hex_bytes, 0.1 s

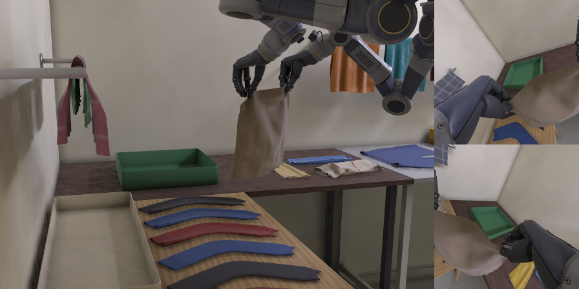R 219 115 1560, -29 96 -3, -75 -21 63, 0, tips 15 40 125, 21 51 126, 4 48 126, -13 47 121, -28 49 110. L 91 115 1405, -9 97 22, 75 21 -63, 0, tips 13 -41 125, 23 -50 125, 4 -49 126, -13 -47 122, -28 -49 109. Base. Camera 468, 0 19 98, 100 0 0

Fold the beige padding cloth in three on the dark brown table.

800800800800800800FFF800800800800800800800800800800800800800800800800800800800800800FFF8008008008008008008008008008008008008008008008757D674D
